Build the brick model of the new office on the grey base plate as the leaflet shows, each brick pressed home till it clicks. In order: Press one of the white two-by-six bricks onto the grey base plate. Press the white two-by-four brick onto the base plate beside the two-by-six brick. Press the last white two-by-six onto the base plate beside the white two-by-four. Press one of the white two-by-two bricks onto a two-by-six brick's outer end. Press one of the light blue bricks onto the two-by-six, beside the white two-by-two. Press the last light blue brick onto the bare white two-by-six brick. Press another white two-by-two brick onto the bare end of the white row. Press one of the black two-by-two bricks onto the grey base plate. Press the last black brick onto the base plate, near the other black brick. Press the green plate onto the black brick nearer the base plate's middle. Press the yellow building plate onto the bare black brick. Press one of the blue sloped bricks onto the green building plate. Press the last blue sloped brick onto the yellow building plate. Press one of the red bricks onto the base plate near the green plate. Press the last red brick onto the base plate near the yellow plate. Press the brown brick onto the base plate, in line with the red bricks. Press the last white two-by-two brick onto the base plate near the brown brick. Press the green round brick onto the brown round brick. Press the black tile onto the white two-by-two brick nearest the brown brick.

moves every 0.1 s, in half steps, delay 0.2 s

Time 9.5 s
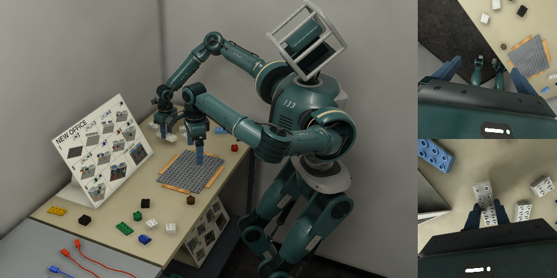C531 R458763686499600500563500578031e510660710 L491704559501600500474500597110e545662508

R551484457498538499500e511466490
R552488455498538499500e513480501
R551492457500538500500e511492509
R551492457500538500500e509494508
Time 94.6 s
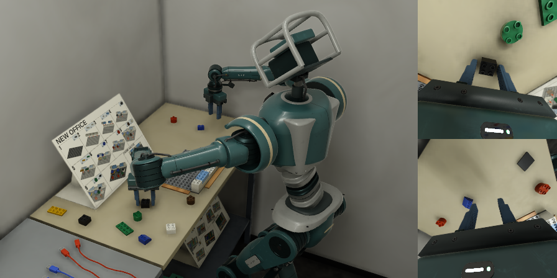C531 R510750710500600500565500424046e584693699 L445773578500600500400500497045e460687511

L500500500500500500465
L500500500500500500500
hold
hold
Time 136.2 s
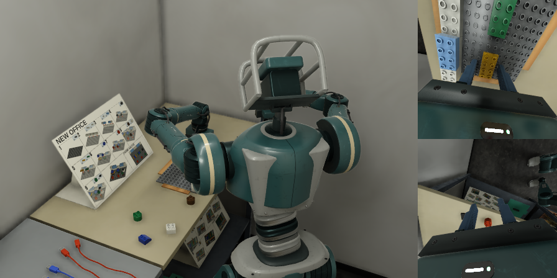C531 R564750673500600500517500401046e622693625 L494764649500600500410500544046e457688586

L496460404500514500500
L496470398498514499500
L497478392498514499500
L497486390498514499500
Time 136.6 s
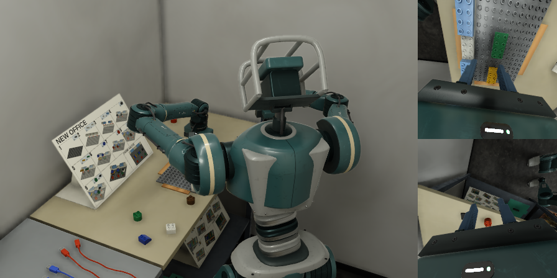C531 R564750673500600500517500401046e622693625 L493754629500600501415500553046e443680576

L497492396498514499500e458484447
L496494403497514501500
L498496423497510501500
L498500449498506499500
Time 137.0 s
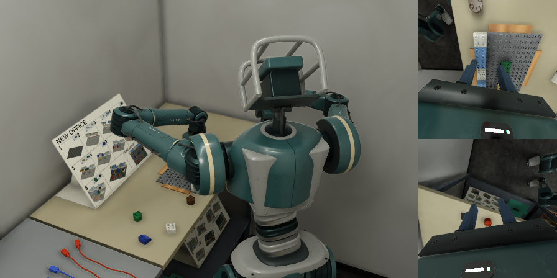C531 R564750673500600500517500401046e622693625 L492752606500600500421500562046e433677564

L498500475
L499500491
hold
hold
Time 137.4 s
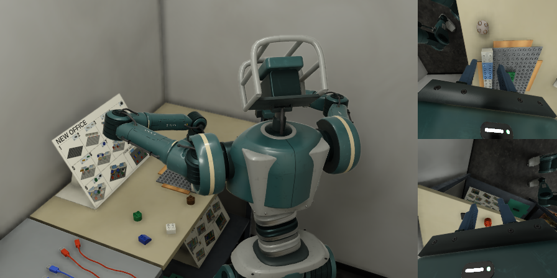C531 R564750673500600500517500401046e622693625 L492751599500600500423500564046e430677560

hold
B500499503
B500497509
B501495516
B501493523
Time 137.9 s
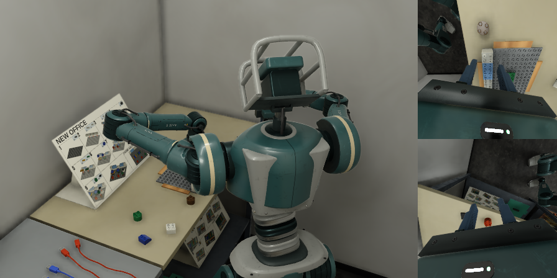C531 R563750673500600500518500402046e621693626 L491751599500600500422500563046e430677559

B501492529
B501490535
B501488541
B501486546
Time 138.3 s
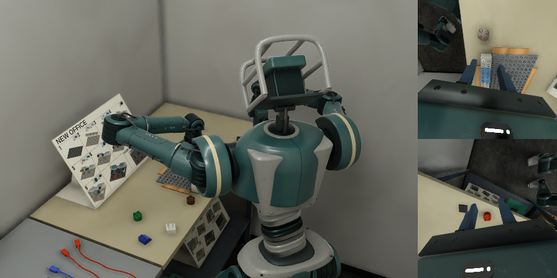C531 R553750675500600500526500404046e615693633 L488751594500600500417500556046e431677549

B501485552
B502484557
B502482562
B502481565
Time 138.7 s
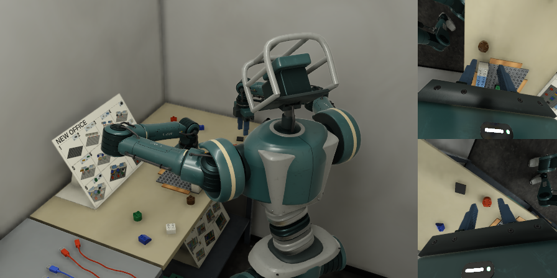C531 R535750675500600500541500409046e603693643 L484751585500600500409500542046e434677532

B503480569
B503478573
B503478576
B503477578
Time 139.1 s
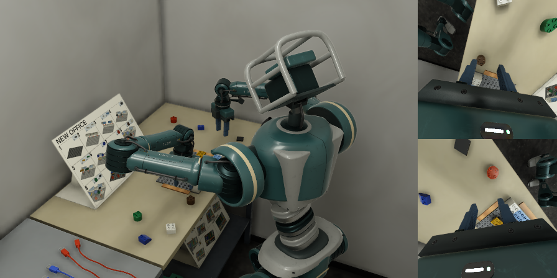C531 R511750671500600500560500420046e584693655 L480751573500600500402500522046e443677510

B503476581
B503476583
B504476583
B504476583
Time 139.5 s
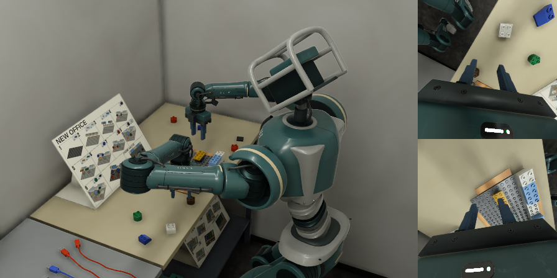C531 R485750661500600500578500437046e560693662 L480751558500600500400500497046e459677488

B503476582
B503477581
B503477581
B503477579
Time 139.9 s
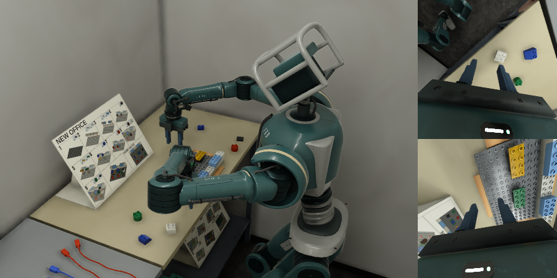C531 R462750644500600500591500459046e534693664 L483751542500600500404500472046e480677469

B503477577
B503478574
B503480571
B503481568
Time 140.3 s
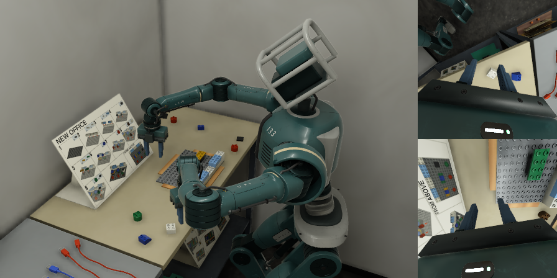C531 R445750623500600500598500481046e510693660 L489751529500600500413500450046e504677458

B502482563
B502482560
B502484555
B501486549
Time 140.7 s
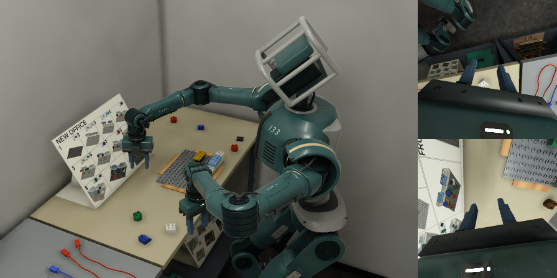C531 R435750602500600500600500501046e491693651 L496751519500600500425500434046e526677452

B501487544
L500500500 B501489538
B501490533
B501492526
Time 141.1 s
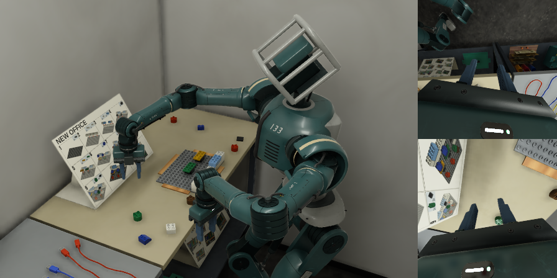C531 R430750587500600500599500515046e479693644 L503751513500600500435500424046e541677451

B500494519
B500497513
B500499506
hold
